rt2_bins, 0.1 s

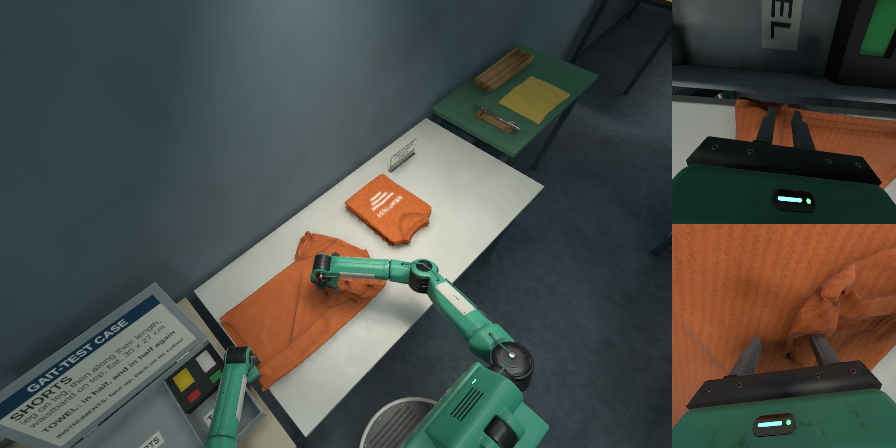R 734 -121 823, -1 -1 -100, -88 -47 2, 70. L 665 305 839, 1 0 -100, 100 -7 1, 24. Base. Camera 195 235 2240, 44 -35 -82, -67 -74 -4

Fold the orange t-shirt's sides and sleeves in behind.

0 134 131 128 128 128 128 92 130 128 130 128 128 128 200 128 128 128
